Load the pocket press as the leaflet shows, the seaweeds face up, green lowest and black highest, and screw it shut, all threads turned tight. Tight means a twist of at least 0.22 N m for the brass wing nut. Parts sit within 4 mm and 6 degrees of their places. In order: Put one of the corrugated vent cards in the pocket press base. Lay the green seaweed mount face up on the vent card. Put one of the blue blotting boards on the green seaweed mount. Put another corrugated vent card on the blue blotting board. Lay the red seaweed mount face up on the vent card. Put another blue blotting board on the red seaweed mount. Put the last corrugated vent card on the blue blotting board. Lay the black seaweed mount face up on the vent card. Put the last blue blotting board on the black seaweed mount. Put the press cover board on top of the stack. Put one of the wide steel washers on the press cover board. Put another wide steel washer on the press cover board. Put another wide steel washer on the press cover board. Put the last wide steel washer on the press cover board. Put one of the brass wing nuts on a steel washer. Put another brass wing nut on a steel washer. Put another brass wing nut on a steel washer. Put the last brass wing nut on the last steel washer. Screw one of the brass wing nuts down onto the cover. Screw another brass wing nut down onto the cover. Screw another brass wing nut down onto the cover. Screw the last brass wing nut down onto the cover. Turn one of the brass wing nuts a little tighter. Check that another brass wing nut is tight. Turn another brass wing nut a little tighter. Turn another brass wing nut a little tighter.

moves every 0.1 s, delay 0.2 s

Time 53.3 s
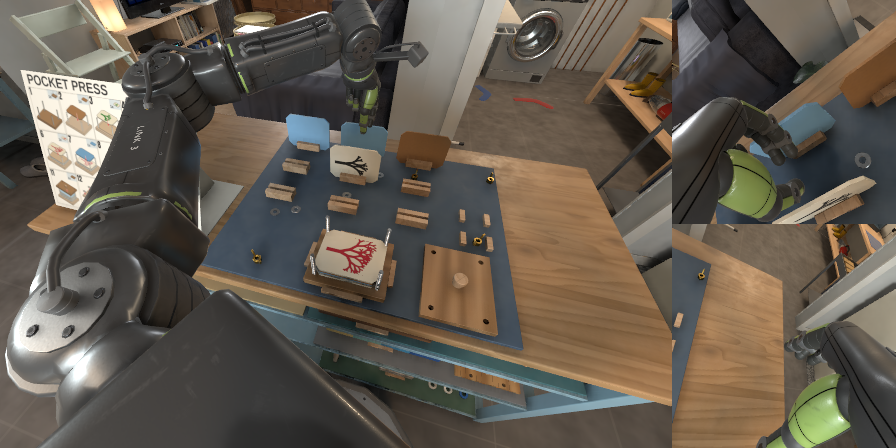C551 R598547294500600500560500580096t515488623i521606624m504606625r487607622l472604602e622525213 L517581399498600494474494404020t515471624i523436625m506436625r490460566l478461559e443542346 E538550

L503511525
L502509514
L501504505
hold
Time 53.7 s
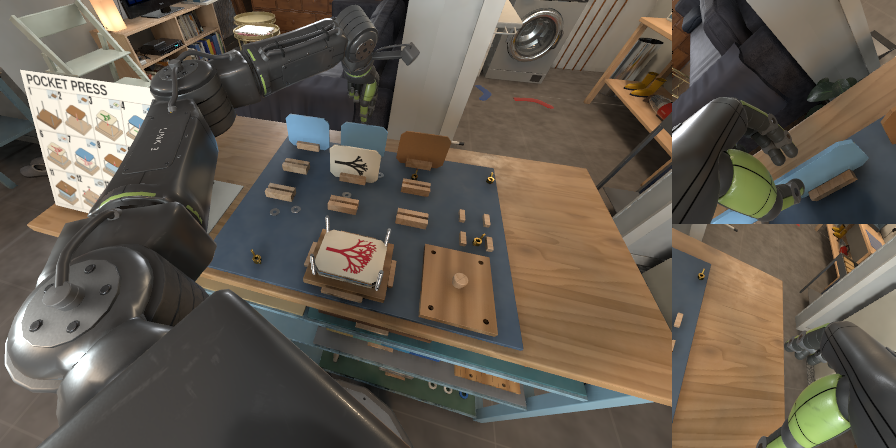C551 R598547294500600500560501580096t515488623i521606624m504606625r487607622l472604602e622525213 L519585415500600500474500404020t515471624i523436625m506436625r490460566l478461559e449545347 E538550

hold
hold
hold
L499509499500499500500
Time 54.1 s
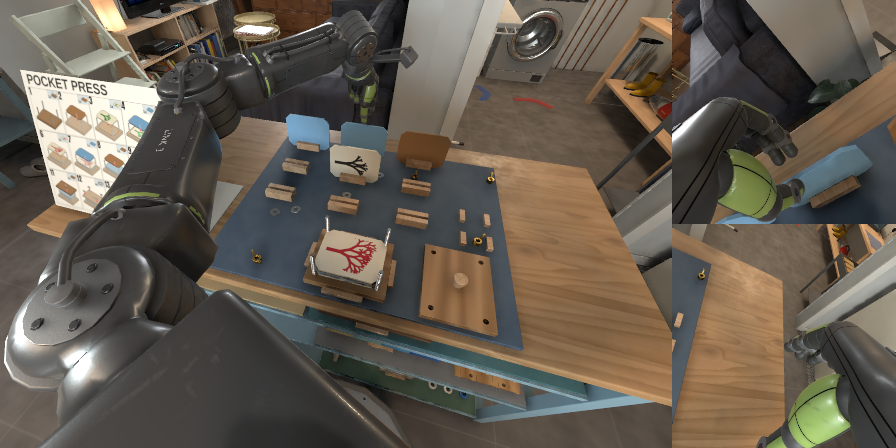C551 R598547294500600500560500580096t515488623i521606624m504606625r487607622l472604602e622525213 L519586416500600500473500404020t515471624i523436625m506436625r490460566l478461559e451546347 E538550

L499519499t500496500i500504500m500505500
L499523499
L499520498t500496500i500504500m500505500
L500511498t500497500i500504500m500505500
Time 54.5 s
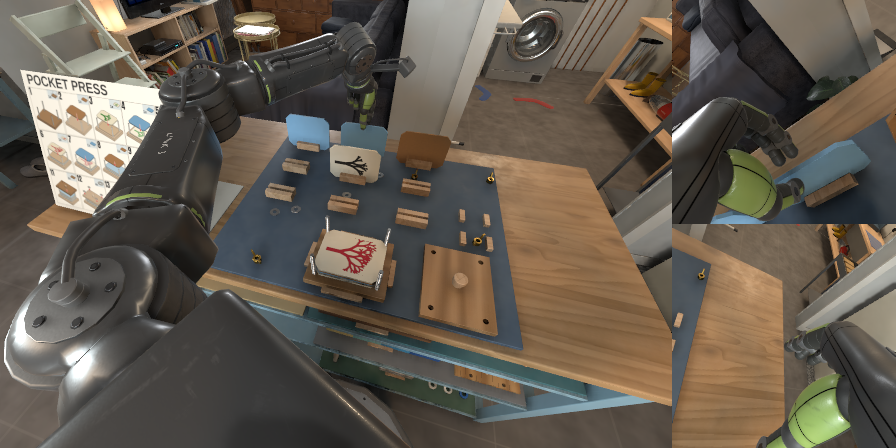C551 R598547294499600500560500580096t515488623i521606624m504606625r487607622l472604602e622525213 L519591417500600500474500403017t515469624i523438625m506438625r490460566l478461559e450547348 E538550

Lt500497500i500504500m500505500
Lt500497500i500504500m500505500
L500499499t500497500i500505500m500505500
L500499499t500497500i500505500m500505500
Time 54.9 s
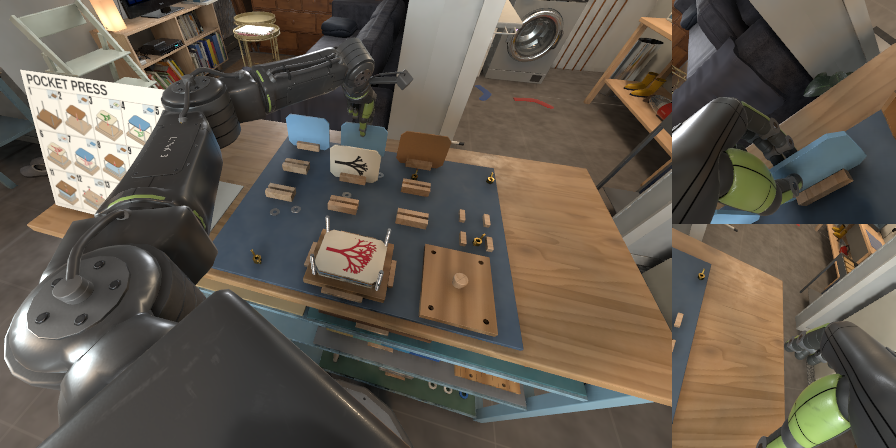C551 R598547294499600500560501580096t515488623i521606624m504606625r487607622l472604602e622525213 L519596416500600500474500403006t515465624i523443625m506445625r490460566l478461559e450550348 E538550

Lt500501500i500505500m500501500
Lt500497499i500501499m500502498
Lt501490497i499502498m499504497r500499498l501500498
L500497499t501484495i499503498m499506497r500500497
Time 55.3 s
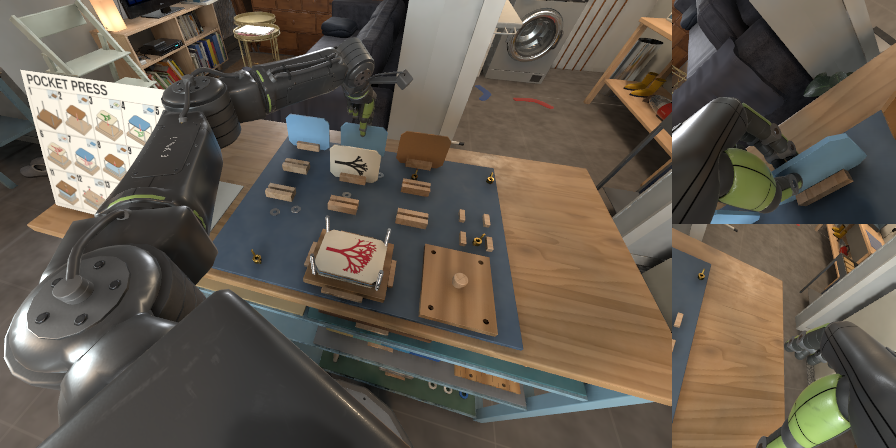C551 R598547294499600500560500580096t515488623i521606624m504606625r487607622l472604602e622525213 L519596417500600500474500403003t515465625i524447626m507447626r490460566l478461559e450550348 E538550

L500487499t501486495i499505498l501500497e502491500
L500475499m500507497r500500497
L500464499i498506498m500508496r500500497l501500498
L500458498t501488496r500500497l500500498
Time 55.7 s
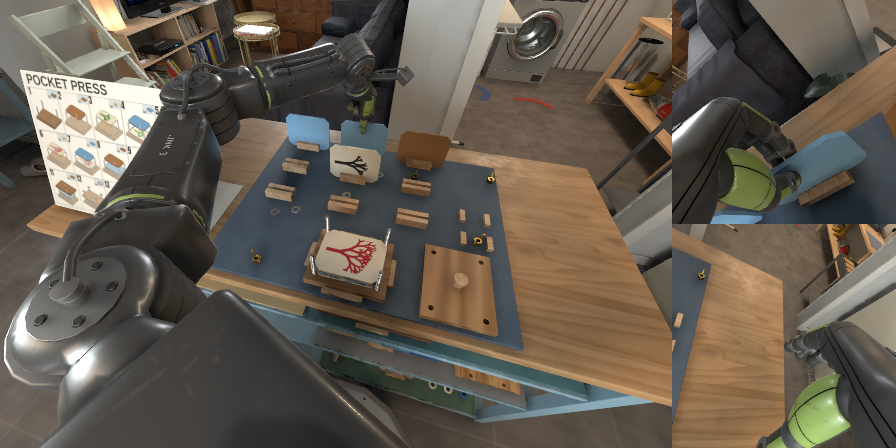C551 R598547294499600500560501580096t515488623i521606624m504606625r487607622l472604602e622525213 L519593416500600500474500403000t515462624i524447625m506447625r490460563l479461557e450548347 E538550

L499452493499500501500r500500497l500500498
L498451486496500502500
L497463470492500503500r500499497l500499498
L496480456489500503500e492487497
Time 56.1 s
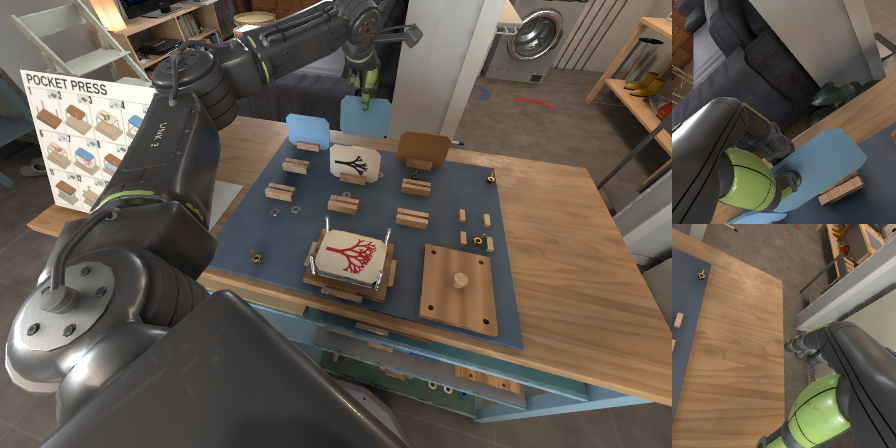C551 R598547294500600500560501580096t515488623i521606624m504606625r487607622l472604602e622525213 L518572414499600498474497403000t515462624i523446625m507448625r490460560l479460554e452540347 E538550

L494493448487500504500
L493499446486500504500r499499498l500499498
L494501446486500504500
L494501446486500504500
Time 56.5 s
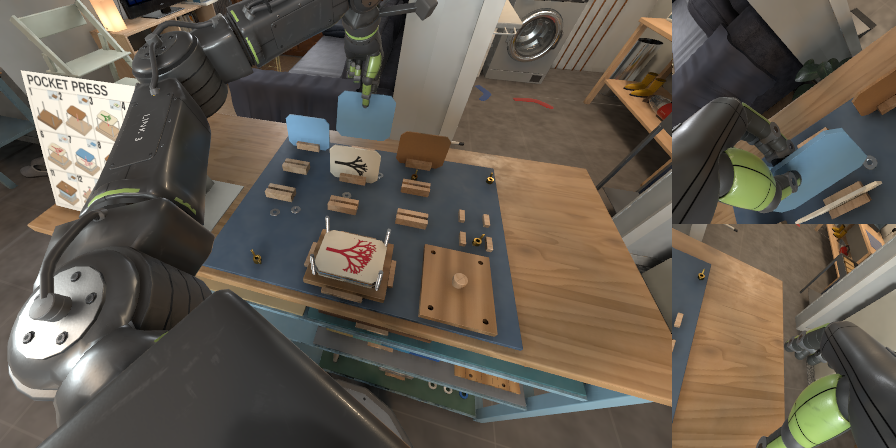C551 R598547294499600500560500580096t515488623i521606624m504606625r487607622l472604602e622525213 L517568396495598483475482405000t515462624i523446625m507448625r490459558l479459553e448537346 E538550

L495502446485500504500r500498499
L494503445485500504500e493498498
L494505445485500505500
L494508446484500505500
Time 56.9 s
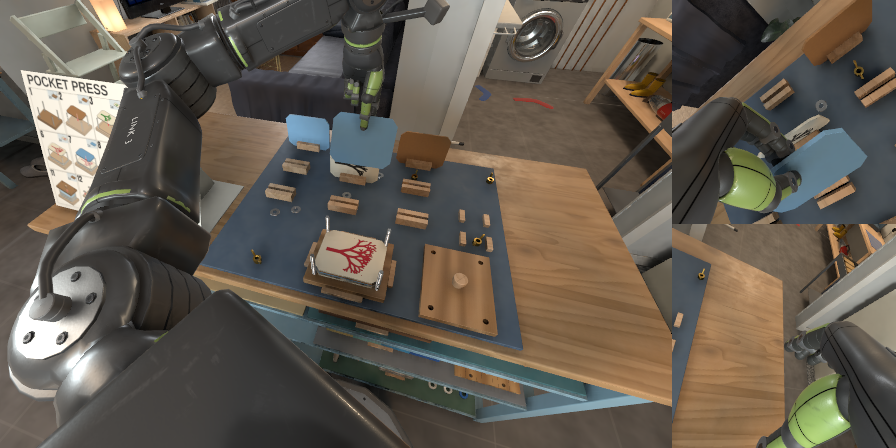C551 R598547294499600500560501580096t515488623i521606624m504606625r487607622l472604602e622525213 L515568373490593463476462411000t515462624i523446625m507448625r490458556l478459551e444537345 E538550

L494513447483499505500
L494516449482499505500
L494519450482500505500
L494519453483500504500
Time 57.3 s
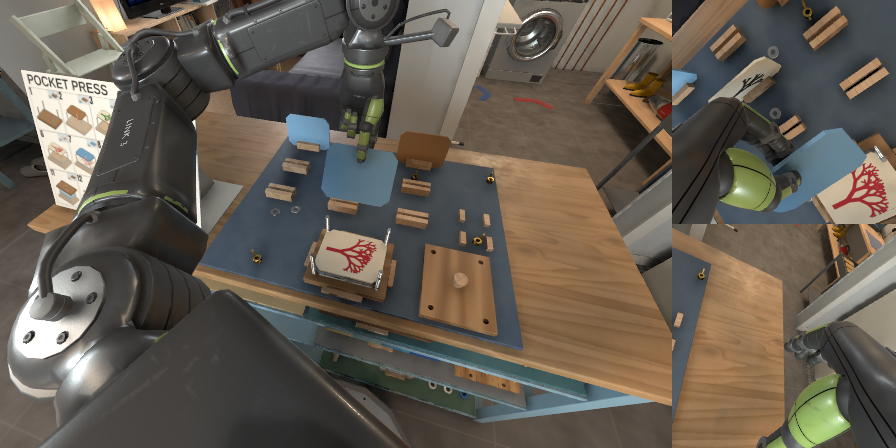C551 R598547294499600500560501580096t515488623i521606624m504606625r487607622l472604602e622525214 L512572350484581444480442421000t515462624i523446625m507448625r490457556l478459551e442538345 E538550

L495515463486500503500
L497510474490499502500
L499505486495499502500
L499502495498500501500
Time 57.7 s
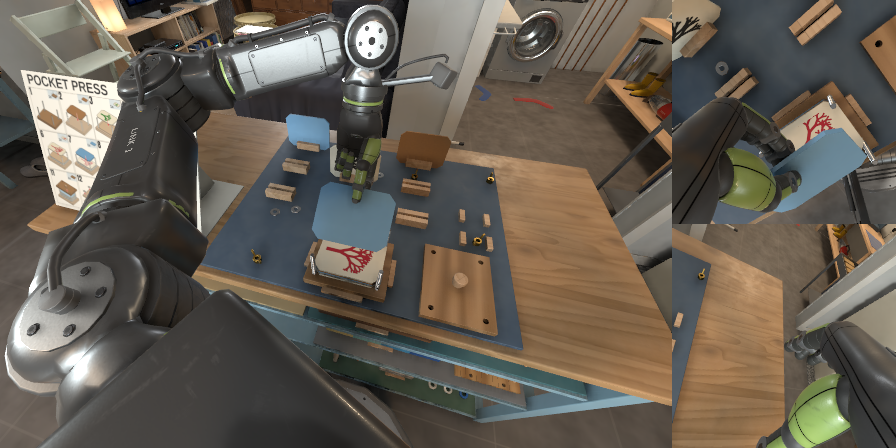C551 R598547294499600500560501580096t515488623i521606624m504606625r487607622l472604602e622525214 L510578332480566428483425436000t515462624i523446625m507448625r490457556l478459551e440543345 E538550

hold
hold
L501504498503502496500
L501510497505504493500
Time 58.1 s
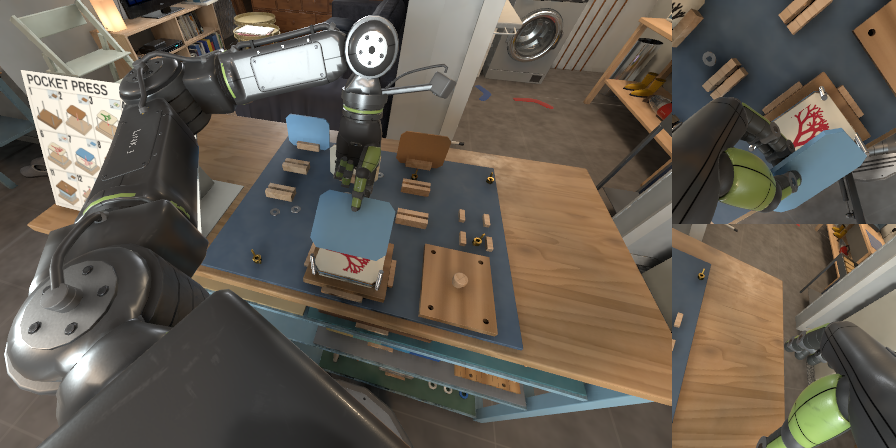C551 R598547294499600500560501580096t515488623i521606624m504606625r487607622l472604602e622525214 L510579330480564426484423438000t515462624i523446625m507448625r490457556l478459551e440544345 E538550

L500519497504503494500e489504497
L499525498502501497500
L499524497
L500519497500500499500
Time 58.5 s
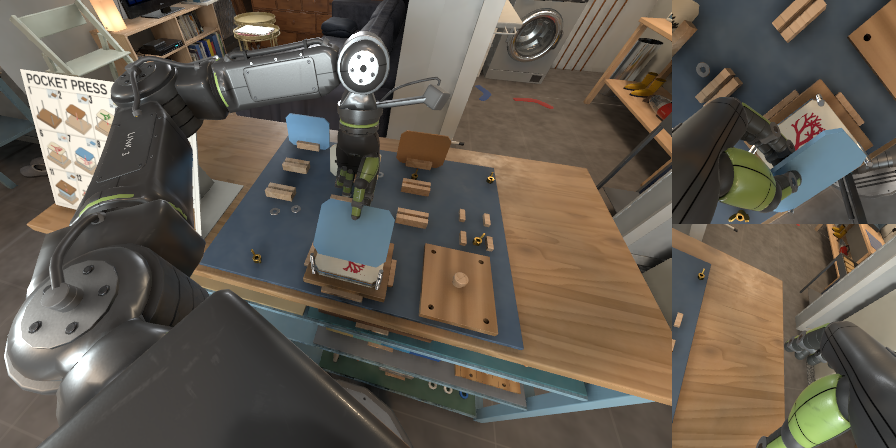C551 R598546294499600500560501580096t515488623i521606624m504606625r487607622l472604602e622525214 L510585329482569430476428435000t515462624i523446625m507448625r490457556l478459551e437544345 E538550

L499513496
L498508494
hold
L500501498t500491497i500504498m499505497
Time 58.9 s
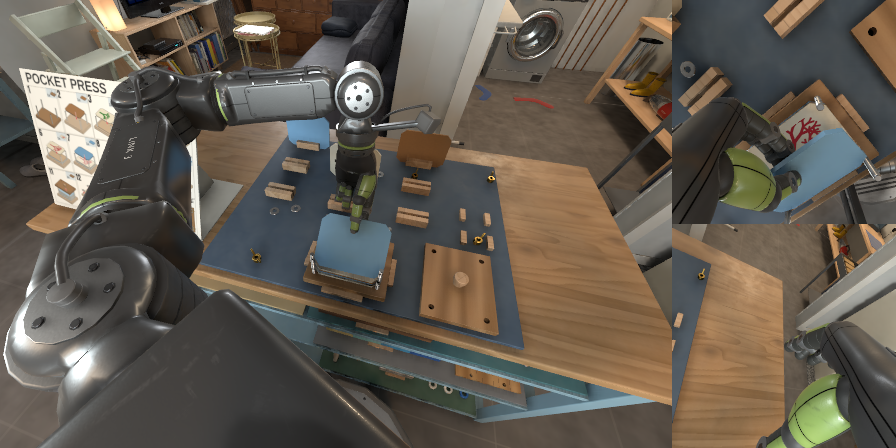C551 R598546294499600500560501580096t515488623i521606624m504606625r487607622l472604602e622525214 L510593328482569430475428435000t515462624i523446625m507448625r490457556l478459551e436547344 E538550

L500503502t500497499i500501499m500502499
L500507504t500501500i500499500m500499500
L501510506t500503500i500497500m500497500
L502512506501500500500t500505500i500495500m500495500
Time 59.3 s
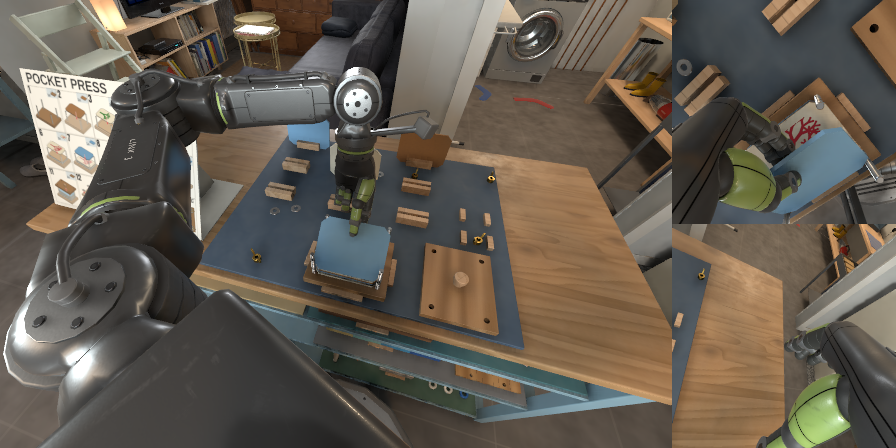C551 R598546294499600500560500580096t515488623i521606624m504606625r487607622l472604602e622525214 L510595328482569430475428435002t516463624i523446625m507447625r490457556l478459551e435548344 E538550

L502513506502501500500t500507500i500492500m500490500r500502504l500500503
L502512507504500499500t500504500i500494500m500493500r500501504l500501503
L502508507506500498500t500501500i500497500r500502507l501502506
L502504508507500498500r500500504l500501503
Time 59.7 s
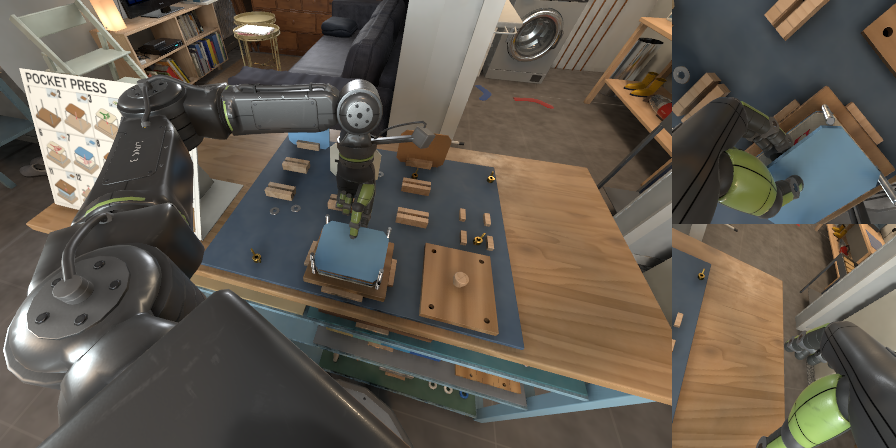C551 R598546294499600500560501580096t515488623i521606624m504606625r487607622l472604602e622525214 L510600331481570431475429434015t515469624i523439625m507439625r490458558l478459552e436550345 E538550

L502502508508500498500m499500500r500500504l500500503
L502501507508500497500r500500502l500500502
L501500503505500498500i501499501r500500502
hold
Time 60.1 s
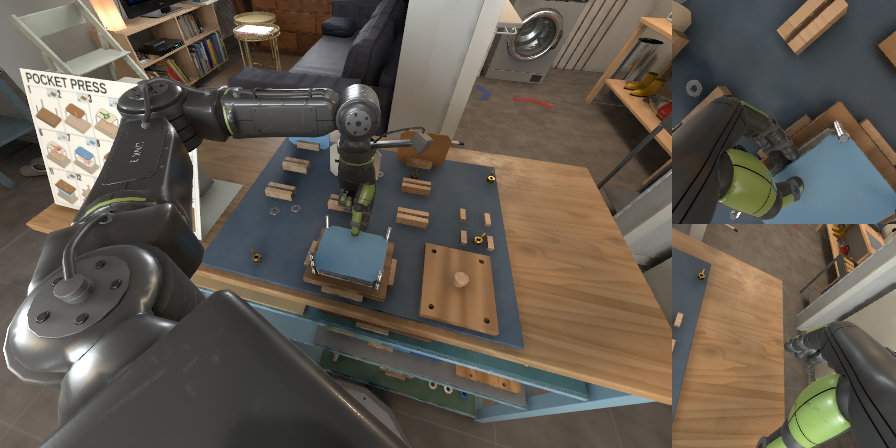C551 R598546294499600500560500580096t515488623i521606624m504606625r487607622l472604602e622525214 L512603335484578439473437427015t515469624i523439625m506438625r490459563l478460557e436550345 E538550

L500499499r500501501l501500501
Lr500501501
L500497499501500500500t499502500i500498499m500498500
L499488499503500499500r500500501l500501501
L499477498507499499500i500498500
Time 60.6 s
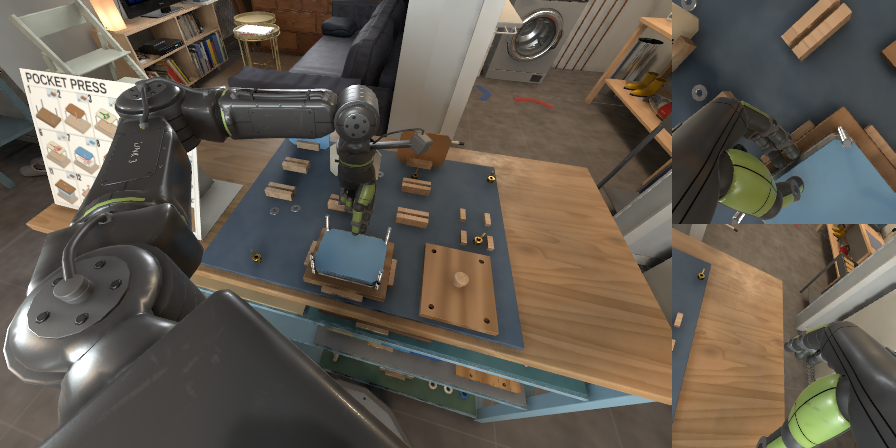C551 R598546294499600500560501580096t515488623i521606624m504606625r487607622l472604602e622525214 L512603336485580441472440425016t515469624i524437626m506438625r490460565l479460559e435550344 E538550

L499466497511498498500
L500459498514499497500
L504457505515499497500e503479500
L510460513515498497500
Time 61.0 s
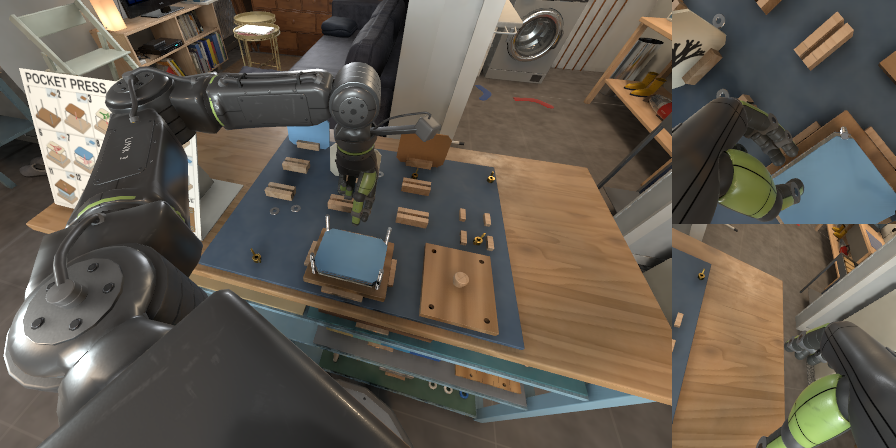C551 R598546294499600500560501580096t515488623i521606624m504606625r487607622l472604602e622525214 L512592336488586451472450418020t515471624i524435625m506436625r490460566l478461560e434547344 E538550

L519473525513499497500
L526489535510499498500
L529498540508499498500
L529500541507499498500
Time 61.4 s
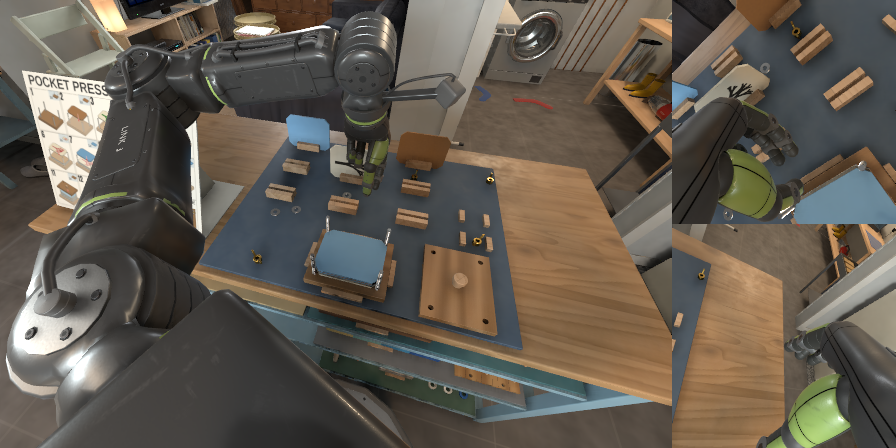C550 R598547294499600500560500580096t515488623i521606624m504606625r487607622l472604602e622526214 L518580345492595470472469409020t515471624i524435625m506436625r490460566l478461560e438541345 E538550

L528501540507500498500e523498504
L529501540508500498500e525497503
L529500541508499498500
L529501541507499498500
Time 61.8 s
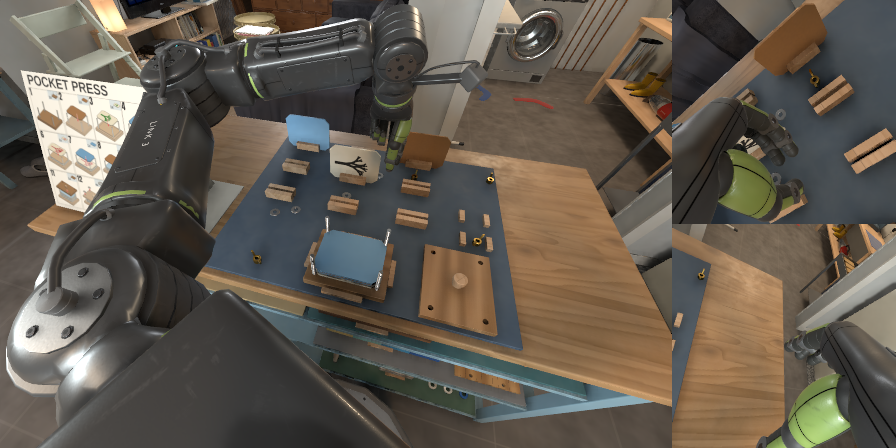C551 R598547294500600500560501580096t515488623i521606624m504606625r487607622l472604602e622526213 L530580363495598479472479406020t515471624i524435625m506436625r490460566l478461560e448541347 E538550

L529501541507499498500
L529501542508499498500
L529501541508500498500e532500498
L529502541507500498500e535500496
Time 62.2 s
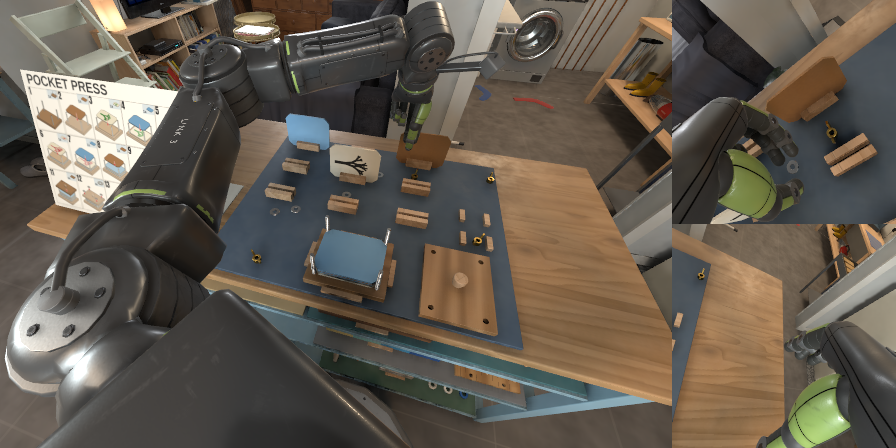C551 R598546294499600500560500580096t515488623i521606624m504606625r487607622l472604602e621525213 L542580381497599489473488404020t515471624i524435625m506436625r490460566l478461560e461540348 E538550

L528504539507499498500
L525508536506499498500
L518510527
L511510517
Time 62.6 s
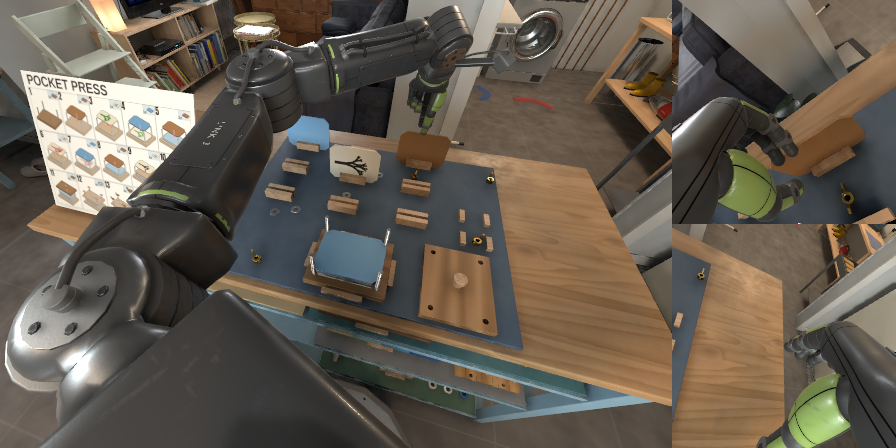C551 R598547294499600500560500580096t515488623i521606624m504606625r487607622l472604602e621525213 L556583401499600499474499403020t515471624i524435625m506436625r490460566l478461560e480542345 E538550

L505506508
hold
hold
hold
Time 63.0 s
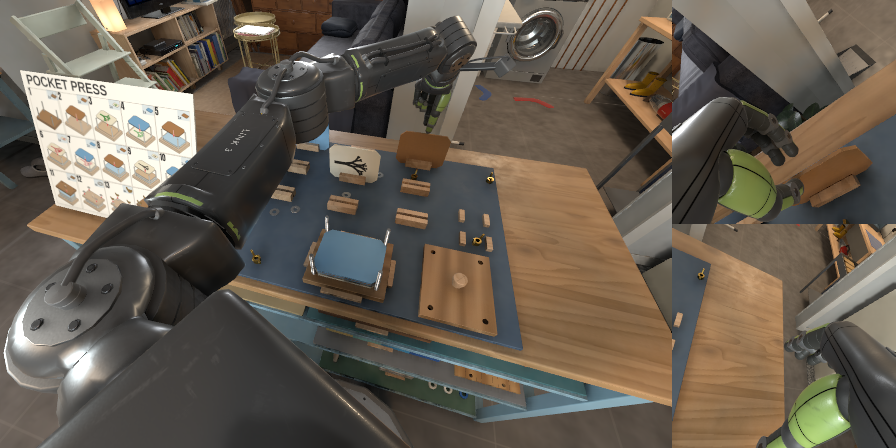C551 R598547294499600500560501580096t515488623i521606624m504606625r487607622l472604602e621525213 L559586406499600500474500403020t515471624i524435626m506436625r490460566l478461560e485544344 E538550

hold
L498510500
L498520500500500499500t500496500i500506500m500504500
L498524499
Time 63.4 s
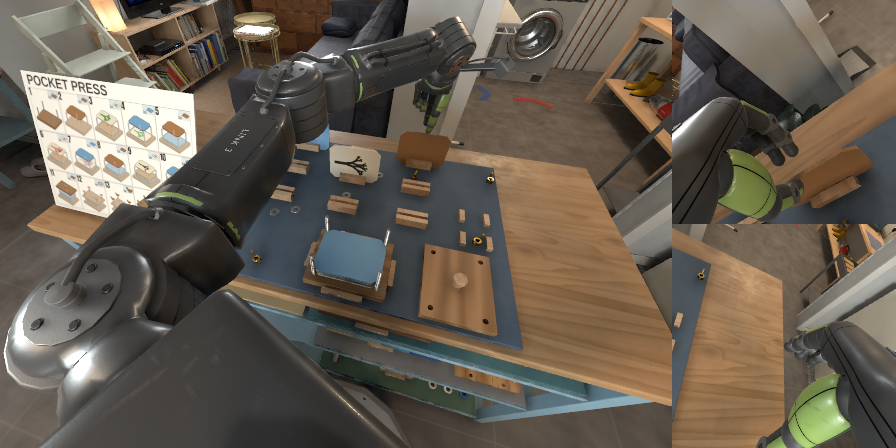C551 R598547294499600500560500580096t515488623i521606624m504606625r487607622l472604602e621525213 L559587406500600500474500403020t515471624i524435626m506436625r490460566l478461560e485545344 E538550

L498520499i500506499m500505500
L499511499t500497500i499506499m500505500
Lt500497500i500505500m500505500
Lm500505500
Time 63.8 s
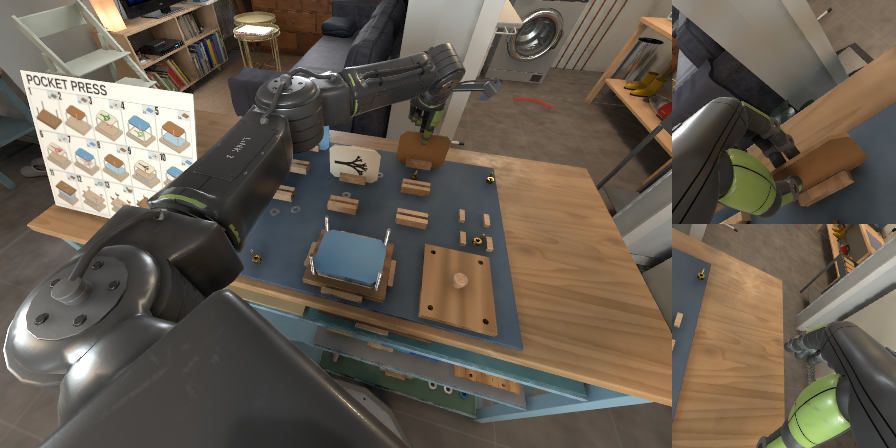C551 R598547294499600500560501580096t515488623i521606624m504606625r487607622l472604602e621525213 L558596406500600500474500403011t515467624i524442625m506441625r490460566l478461560e484549345 E538550

Lt500497500i500504500m500505500
L499499499t500497500i500504500m500505500
Lt500497500
Lt501496499i499502499m500501499
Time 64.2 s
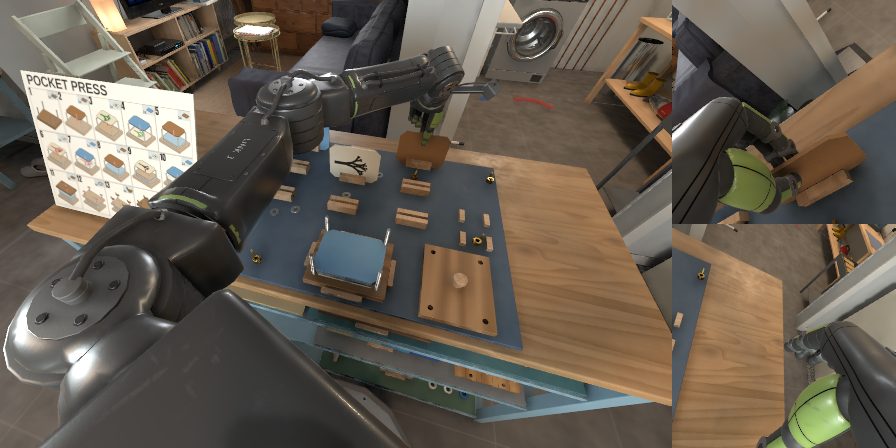C551 R598547294499600500560501580096t515488623i521606624m504606625r487607622l472604602e621525213 L558596406500600500474500403003t515464624i524447625m506446625r490460566l478461560e484549345 E538550

Lt501491497i498503498m500503497r500500497l501499498
Lt502486495i498505497m500505496
Lr500500497l501500497
Lt501488496i499507498m499507498r500500497l501500497
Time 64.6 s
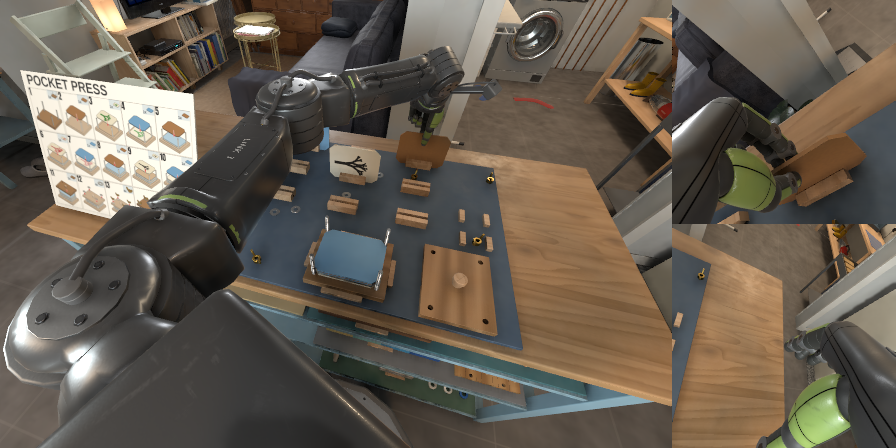C551 R598547294499600500560501580096t515488623i521606624m504606625r487607622l472604602e621525213 L558596406500600500474500403000t515463624i523447625m506447625r490460565l479461559e484549345 E538550

Lr500500497
Lm499507497r500500497l500500498
Lr500500497l500500498
hold
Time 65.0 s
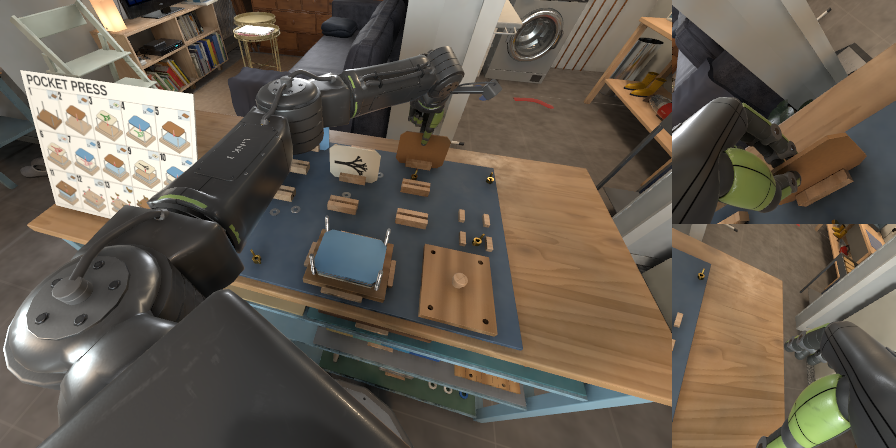C551 R598547294499600500560501580096t515488623i521606624m504606625r487607622l472604602e621525213 L558596406500600500474500403000t515462624i524448625m506448625r490460561l479461555e484549345 E538550

Lt501487495r500499497l500499498
L499493499
L499482499
L499470499m500505497r499499499l500499499e502483498
L499462499
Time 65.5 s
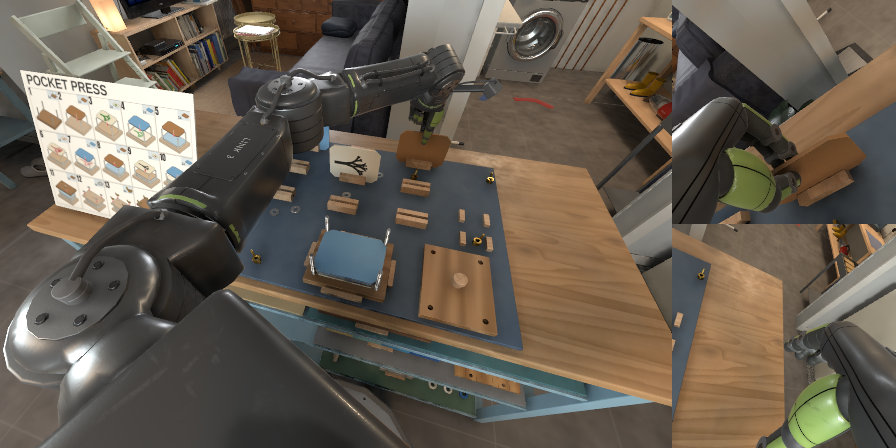C551 R598547294499600500560501580096t515488623i521606624m504606625r487607622l472604602e621525213 L558594406500600500474500403000t515463624i524448625m506448625r490459557l479460553e484549345 E538550

L495458494499500501500
L490459484496500502500m499506497r500499499l500499499
L482467474493500502500
L474482464489500503500
